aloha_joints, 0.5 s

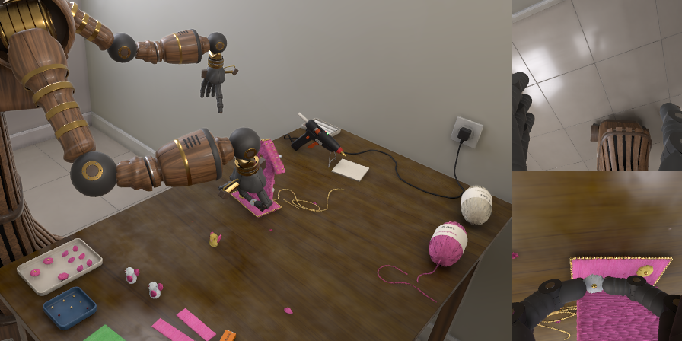R joints 13 43 88 55 -85 -114, 562 -460 38, 27 21 -94, -41 91 9, 14, tips 0 -19 129, 23 98 133, 0 13 131, -23 100 131. L joints 48 0 48 0 -96 90, 699 236 14, 0 0 -100, 0 -100 0, 126, tips 0 76 145, 23 -74 147, 0 -74 147, -23 -74 147. Torso joints 700. Camera 69 -1421 814, 39 76 -53, 91 -40 9
[0.832, -0.001, 0.839, -0.001, -1.671, 1.570, 1.00, 0.000, 0.076, 0.145, 0.023, -0.074, 0.147, 0.000, -0.074, 0.147, -0.023, -0.074, 0.147, 0.223, 0.745, 1.536, 0.962, -1.491, -1.992, 0.11, 0.000, -0.019, 0.129, 0.023, 0.098, 0.133, 0.000, 0.013, 0.131, -0.023, 0.100, 0.131, 0.700]

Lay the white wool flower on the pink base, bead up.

[0.831, -0.001, 0.841, -0.001, -1.672, 1.570, 1.00, 0.000, 0.076, 0.145, 0.023, -0.074, 0.147, 0.000, -0.074, 0.147, -0.023, -0.074, 0.147, 0.232, 0.680, 1.482, 0.924, -1.427, -1.993, 0.09, 0.000, -0.018, 0.128, 0.023, 0.101, 0.130, 0.000, 0.011, 0.130, -0.023, 0.099, 0.132, 0.700]
